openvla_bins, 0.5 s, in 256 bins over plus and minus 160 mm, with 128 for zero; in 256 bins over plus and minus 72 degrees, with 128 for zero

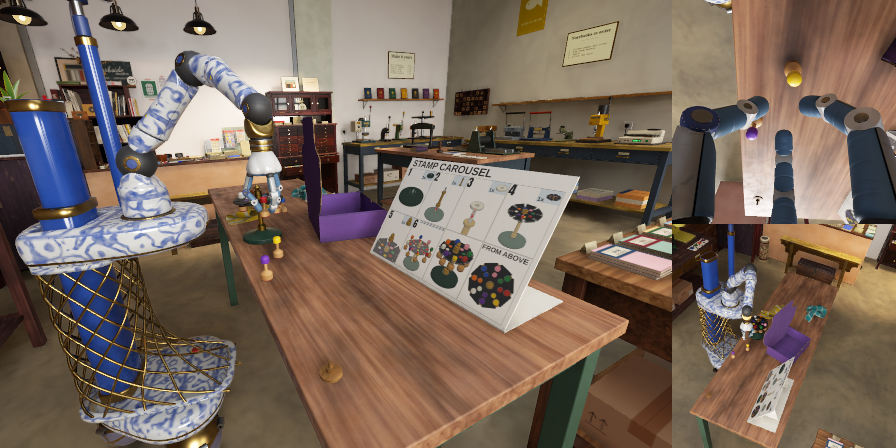R -187 -49 847, 4 95 32, 100 -5 4, 32, tips 0 -24 146, 21 12 147, -21 12 146. Base. Camera 1191, -4 -95 -32

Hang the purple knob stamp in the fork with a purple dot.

133 191 58 128 133 130 58 128 128 128 128 128 128 128 128 128 128 128 128
